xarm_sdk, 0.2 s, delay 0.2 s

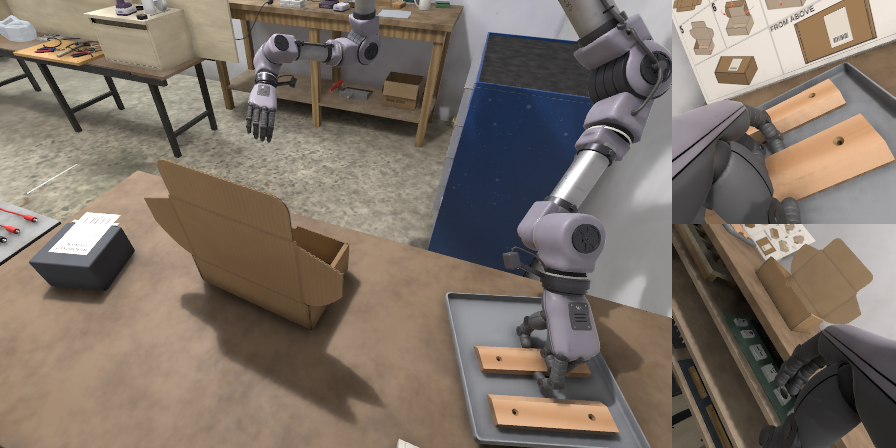R 400 -165 61, 29 15 -94, 39 88 26, 41, tips 15 19 125, 23 75 126, 5 75 125, -13 75 122, -34 75 109. L 299 678 2, 15 -1 -99, -47 -88 -6, 25, tips 15 -18 108, 23 -72 109, 5 -44 69, -11 -40 61, -27 -38 56. Base. Camera 715 713 561, -39 -61 -69, -85 53 1
right.set_servo_cartesian([399.8, -165.2, 60.9, 164.7, 11.7, 153.1])
right.set_gripper_position(364)
right.move_thumb(15.0, 18.7, 124.8)
right.move_index(23.0, 74.9, 125.8)
right.move_middle(5.0, 74.9, 125.3)
right.move_ring(-13.3, 75.1, 121.7)
right.move_little(-34.0, 75.4, 109.4)
left.set_servo_cartesian([298.6, 678.4, 2.2, -176.5, -8.0, -28.5])
left.set_gripper_position(218)
left.move_thumb(14.9, -18.2, 107.5)
left.move_index(23.2, -72.0, 108.6)
left.move_middle(5.0, -43.6, 69.2)
left.move_ring(-11.4, -40.2, 61.4)
left.move_little(-27.2, -37.9, 55.5)
base.move(0.0, 0.0, 0.0)

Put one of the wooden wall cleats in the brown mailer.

right.set_servo_cartesian([399.5, -166.1, 61.0, 164.7, 11.7, 153.1])
right.set_gripper_position(361)
right.move_thumb(15.1, 18.8, 124.8)
right.move_index(23.1, 74.8, 125.9)
right.move_middle(5.0, 75.0, 125.3)
right.move_ring(-13.2, 75.2, 121.7)
right.move_little(-33.8, 74.8, 109.4)
left.set_servo_cartesian([298.5, 678.3, 7.9, -176.0, -8.0, -28.6])
left.set_gripper_position(80)
left.move_thumb(17.0, -40.1, 102.4)
left.move_index(22.2, -55.1, 101.6)
left.move_middle(5.0, -43.6, 65.1)
left.move_ring(-11.5, -41.2, 56.8)
left.move_little(-27.2, -38.8, 52.2)
base.move(0.2, 0.0, 0.0)
